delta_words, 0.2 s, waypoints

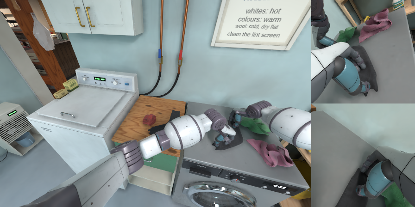R 570 649 622, -1 100 -1, 21 1 98, 43, tips 22 26 153, 30 90 154, 6 90 154. L 407 646 449, 0 100 0, -95 0 -32, 43, tips 21 -27 153, 30 -90 154, 6 -90 154. Base. Head 9 37. Camera 1520, 0 61 80, 100 0 0

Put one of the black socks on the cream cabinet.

R down 5 tipaway 0t500500500i500500500m500501500 L down 5 tipaway 0t500500500i500500500m500500500 B500500500
